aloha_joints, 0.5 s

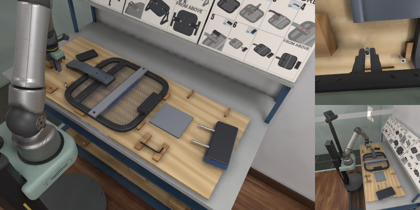R joints -19 34 29 112 -25 40 -116, 392 316 803, 0 0 -100, -2 -100 0, 10. Torso joints 431. Base. Camera -154 -607 1628, 58 34 -74, 55 -83 5
[-0.327, 0.588, 0.506, 1.960, -0.431, 0.703, -2.029, 0.10, 0.431, 0.000, 0.000, 0.000]

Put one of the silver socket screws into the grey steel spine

[-0.014, 0.501, 0.656, 1.983, -0.412, 0.805, -2.562, 0.00, 0.431, 0.000, 0.000, 0.000]
